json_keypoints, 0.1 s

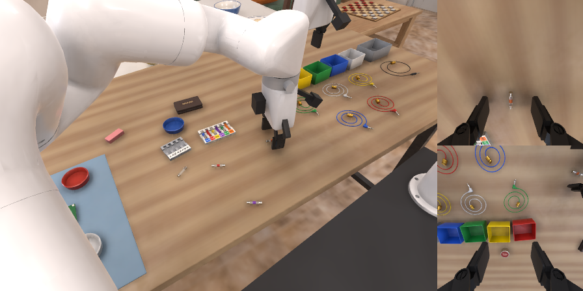R 497 -303 165, 0 0 -100, 11 99 0, 66. L 387 -103 30, 0 0 -100, -93 37 0, 66. Camera 55 255 476, 60 -36 -71, -55 -83 -5
{"right": {"points": [496.8, -303.6, 285.3, 492.2, -345.9, 165.2, 501.3, -260.3, 165.5]}, "left": {"points": [386.6, -102.8, 149.7, 346.7, -86.9, 29.6, 426.7, -119.0, 29.7]}}

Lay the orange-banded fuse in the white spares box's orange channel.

{"right": {"points": [497.0, -303.6, 285.3, 492.3, -345.8, 165.1, 501.5, -260.3, 165.5]}, "left": {"points": [386.4, -102.6, 146.3, 346.4, -87.0, 26.3, 426.5, -118.8, 26.4]}}
